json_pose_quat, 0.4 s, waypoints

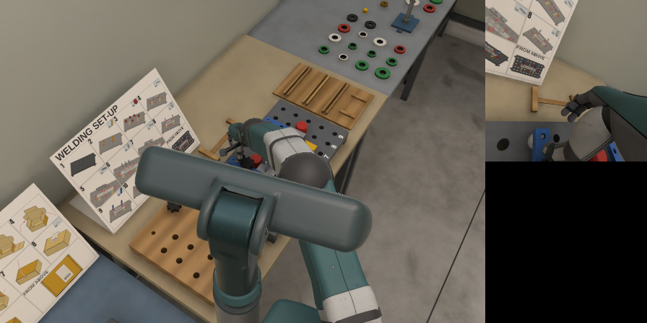R 507 562 934, -1 0 -100, 64 77 -1, 53, tips 22 16 124, 24 85 126, 6 84 126. Base. Camera -213 67 2050, 50 33 -80, 55 -83 0
{"arm": {"position": [0.507, 0.562, 0.934], "rotation": [0.002, -0.342, -0.940, 0.002], "gripper": 0.053, "thumb": [0.022, 0.016, 0.124], "index": [0.024, 0.085, 0.126], "middle": [0.006, 0.084, 0.126]}, "base": [0.000, 0.000, 0.000]}

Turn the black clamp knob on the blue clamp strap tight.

{"arm": {"position": [0.531, 0.542, 0.933], "rotation": [0.001, -0.360, -0.933, 0.000], "gripper": 0.055, "thumb": [0.011, 0.013, 0.124], "index": [0.024, 0.084, 0.126], "middle": [0.006, 0.085, 0.125]}, "base": [0.000, 0.000, -0.001]}
